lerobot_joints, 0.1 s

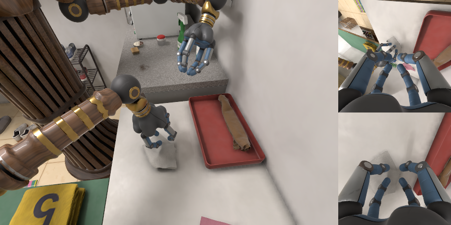R joints 48 81 -93 117 71 -76 79, 660 -117 882, 23 19 -96, 97 -17 20, 45, tips 0 -32 179, 32 0 179, 0 32 179, -32 0 179. L joints 47 91 -86 89 130 -77 -68, 698 112 1059, -20 -64 -74, 22 71 -67, 29, tips 0 24 179, 24 0 179, 0 -24 179, -24 0 179. Torso joints 251. Base. Camera 834 -444 1419, -26 62 -74, 94 33 -5
{"right_j1.pos": 48.1, "right_j2.pos": 80.6, "right_j3.pos": -93.5, "right_j4.pos": 117.1, "right_j5.pos": 71.1, "right_j6.pos": -76.3, "right_j7.pos": 78.8, "right_grip.pos": 23, "right_thumb_x.pos": 0.0, "right_thumb_y.pos": -32.4, "right_thumb_z.pos": 178.7, "right_index_x.pos": 32.4, "right_index_y.pos": -0.3, "right_index_z.pos": 178.6, "right_middle_x.pos": 0.2, "right_middle_y.pos": 32.2, "right_middle_z.pos": 178.9, "right_ring_x.pos": -31.8, "right_ring_y.pos": -0.3, "right_ring_z.pos": 178.5, "left_j1.pos": 46.9, "left_j2.pos": 91.2, "left_j3.pos": -85.8, "left_j4.pos": 89.2, "left_j5.pos": 129.5, "left_j6.pos": -76.6, "left_j7.pos": -68.3, "left_grip.pos": 15, "left_thumb_x.pos": 0.0, "left_thumb_y.pos": 24.5, "left_thumb_z.pos": 179.1, "left_index_x.pos": 24.2, "left_index_y.pos": 0.1, "left_index_z.pos": 178.8, "left_middle_x.pos": 0.2, "left_middle_y.pos": -24.3, "left_middle_z.pos": 179.0, "left_ring_x.pos": -24.5, "left_ring_y.pos": 0.0, "left_ring_z.pos": 178.8, "t1.pos": 251.4, "forward.pos": 0.0, "left.pos": 0.0, "turn_left.pos": 0.0}

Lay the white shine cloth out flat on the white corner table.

{"right_j1.pos": 45.6, "right_j2.pos": 80.9, "right_j3.pos": -93.6, "right_j4.pos": 117.5, "right_j5.pos": 69.5, "right_j6.pos": -79.0, "right_j7.pos": 88.0, "right_grip.pos": 23, "right_thumb_x.pos": 0.0, "right_thumb_y.pos": -31.8, "right_thumb_z.pos": 178.7, "right_index_x.pos": 32.5, "right_index_y.pos": -0.3, "right_index_z.pos": 178.5, "right_middle_x.pos": 0.2, "right_middle_y.pos": 32.1, "right_middle_z.pos": 178.8, "right_ring_x.pos": -31.9, "right_ring_y.pos": -0.3, "right_ring_z.pos": 178.5, "left_j1.pos": 46.9, "left_j2.pos": 91.2, "left_j3.pos": -85.8, "left_j4.pos": 89.2, "left_j5.pos": 129.6, "left_j6.pos": -76.6, "left_j7.pos": -68.3, "left_grip.pos": 15, "left_thumb_x.pos": 0.0, "left_thumb_y.pos": 24.8, "left_thumb_z.pos": 179.3, "left_index_x.pos": 24.6, "left_index_y.pos": 0.1, "left_index_z.pos": 178.9, "left_middle_x.pos": 0.1, "left_middle_y.pos": -24.7, "left_middle_z.pos": 179.1, "left_ring_x.pos": -24.3, "left_ring_y.pos": -0.2, "left_ring_z.pos": 179.2, "t1.pos": 251.3, "forward.pos": 0.0, "left.pos": 0.0, "turn_left.pos": 0.0}
